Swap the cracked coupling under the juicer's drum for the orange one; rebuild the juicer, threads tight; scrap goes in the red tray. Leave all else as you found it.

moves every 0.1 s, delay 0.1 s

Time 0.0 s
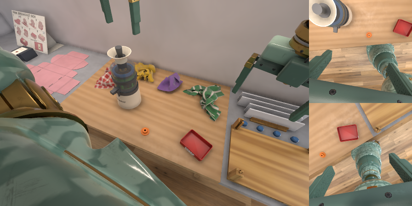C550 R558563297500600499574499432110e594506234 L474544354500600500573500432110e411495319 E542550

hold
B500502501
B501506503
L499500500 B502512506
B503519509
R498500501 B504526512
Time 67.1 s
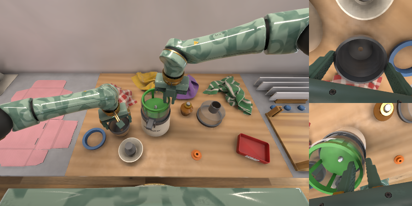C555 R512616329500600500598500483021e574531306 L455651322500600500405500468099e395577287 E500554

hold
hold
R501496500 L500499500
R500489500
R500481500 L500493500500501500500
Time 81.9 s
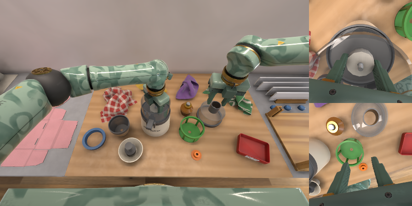C555 R557612324500600500598500483044e611527285 L499633332501600500567500426050e432565305 E500554

L499499499500443500500
L499499499500443500500
L499499499500443500500
L500499499500443500500
L500499499500443500500
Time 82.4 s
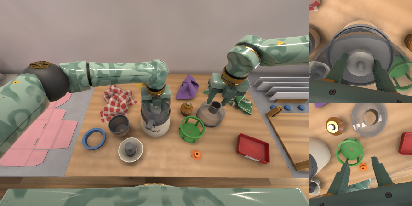C555 R557612324500600500598500483044e611527285 L499633332500600500598500518050e433561307 E500554

L500499499500443499500
L500499499500447499500
L500499499500466500500
L500499499500487500500
hold
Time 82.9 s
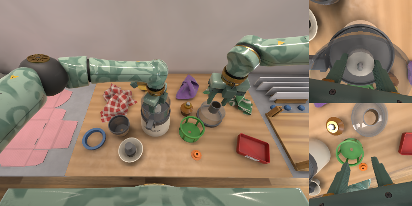C555 R557612324500600500598500483044e611527285 L499633332500600500547500588050e434558307 E500554

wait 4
L500499498
hold
hold
L500499498500500500514
hold
L500499499
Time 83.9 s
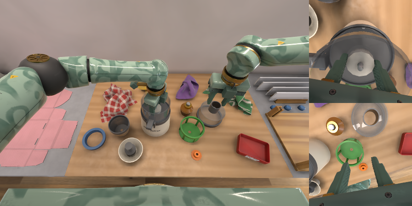C555 R557612324500600500598500483044e611527285 L499633331500600500545500589063e434558307 E500554

L500499500
L500499500500512500500
L500499500500534500500
L500500499500550500500
L500500500500557500500
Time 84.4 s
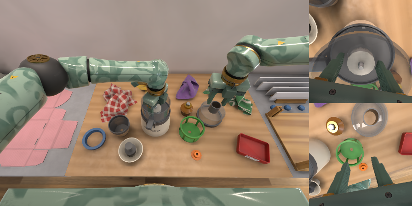C555 R557612324500600500598500483044e611527285 L499633331500600500555500583064e433558307 E500554

L500500500500557500500
L499500499500557500500
L499499499500556500500
L500500500500556500500
L500500500501557501500
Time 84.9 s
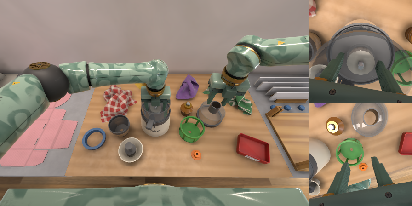C555 R557612324500600500598500483044e611527285 L499633331500600500599500486064e432562306 E500554

L500500500501557500500
L500500499500557500500
L499500500500557501500
L500499500500557501500
L500499499500557500500
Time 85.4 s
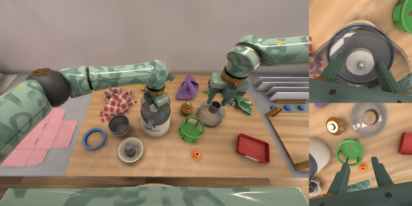C555 R557612324500600500598500483044e611527285 L499633331500600500549500413064e432566305 E500554

L500499499500556500500
L500500499500557500500
L500500500500557501500
L500500500500558501500
L500499500500557500500
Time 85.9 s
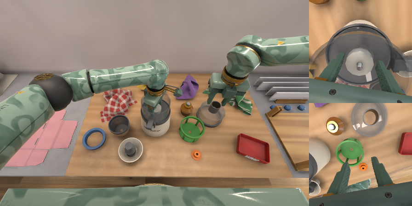C555 R557612324500600500598500483044e611527285 L499633331500600500451500413064e433569304 E500554

L500500499500557500500
L499500499500557500500
L500499500500557500500
L500499500500557500500
L500500499500557500500
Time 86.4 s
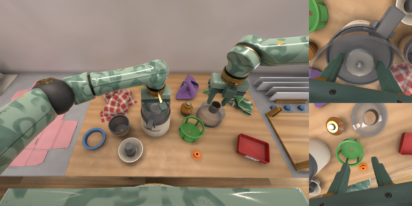C555 R557612324500600500598500483044e611527285 L499633331500600500400500498064e433571303 E500554

L500500499500558500500
L500500500500556500500
L500500500500556500500
L500500499500557500500
L500499499500545500500
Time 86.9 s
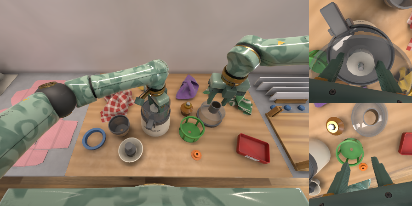C555 R557612324500600500598500483044e611527285 L499633331500600500446500584064e433574302 E500554

L500499500500523500500
hold
hold
hold
hold
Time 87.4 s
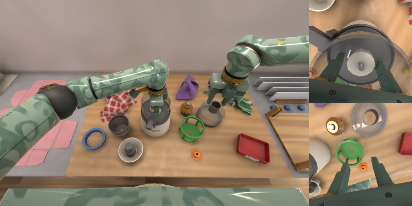C555 R557612324500600500598500483044e611527285 L499633331500600500495500600064e433575301 E500554

L499500500500500500460
L499500500500500500460
L500500499500500500460
L500500500500500500490
L500500500500496500490
L500499500500477500490
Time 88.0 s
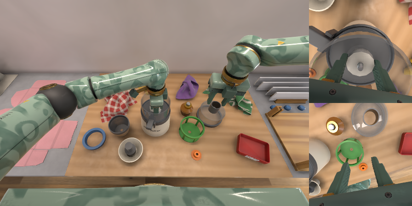C555 R557612324500600500598500483044e611527285 L499633332500600500495500600050e433575301 E500554

L500499500500456500500
L500499500501445500500
L500499500501443500500
L500499500501444499500
L499499500501444499500
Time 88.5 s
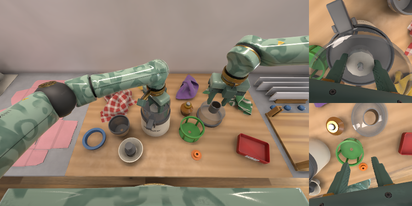C555 R557612324500600500598500483044e611527285 L499633332500600500429500571050e433573302 E500554

L499499500501444500500
L499499500500443500500
L499499500500443500500
L499499500501443500500
L499499500501443500500
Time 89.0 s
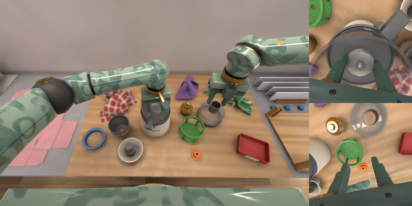C555 R557612324500600500598500483044e611527285 L499633331500600500401500487050e433571303 E500554

L499499500500443500500
L499499500500443500500
L498499500501443500500
L498499500501442500500
L498499500501443500500
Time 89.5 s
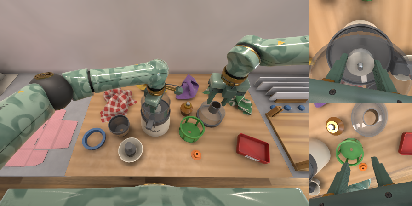C555 R557612324500600500598500483044e611527285 L499633332500600499460499408050e433568304 E500554

L498499500501443500500
L498499500501443500500
L498499500501443500500
L498499499501443500500
L498499499501444500500
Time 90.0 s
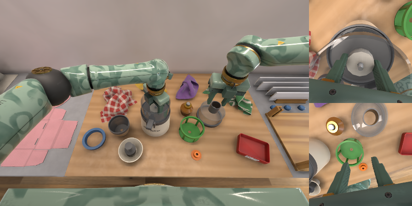C555 R557612324500600500598500483044e611527285 L499633332500600499558499419050e433564305 E500554

L499499499501444500500
L499499499500443500500
L499499499500443500500
L499499499500443500500
L499499499500443500500
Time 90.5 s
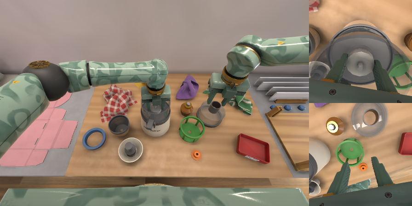C555 R557612324500600500598500483044e611527285 L499633332500600500598500517050e433561307 E500554

L499499499500443500500
L500499499500448500500
L500499499500466500500
L500499499500486500500
hold
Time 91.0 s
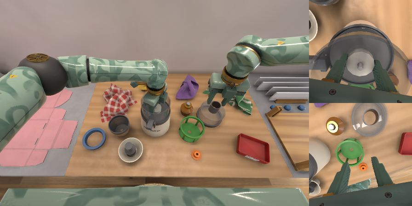C555 R557612324500600500598500483044e611527285 L499633332500600500548500588050e433557308 E500554

hold
L500499499500501500514
hold
hold
hold
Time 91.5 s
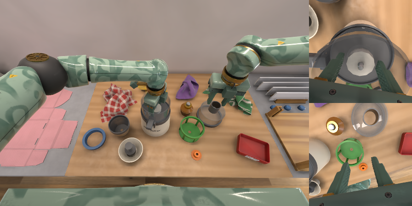C555 R557612324500600500598500483044e611527285 L499633332500600500546500589064e433557308 E500554

L500500500500503500500
L500500500500522500500
L500499500500543500500
L499500499500554500500
L499500499500557500500
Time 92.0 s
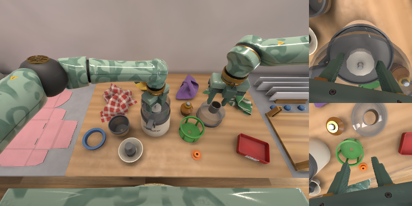C555 R557612324500600500598500483044e611527285 L499632332500600500571500571064e433558307 E500554

L500500500500557500500
L500499500500556500500
L500500500501556500500
L500500499501556501500
L500500499500556501500
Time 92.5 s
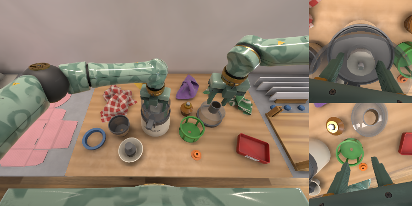C555 R557612324500600500598500483044e611527285 L499633332500600500594500467064e432562306 E500554

L500499500500557501500
L500500500500556500500
L500499500500556500500
L499500499500556500500
L499500499500556501500
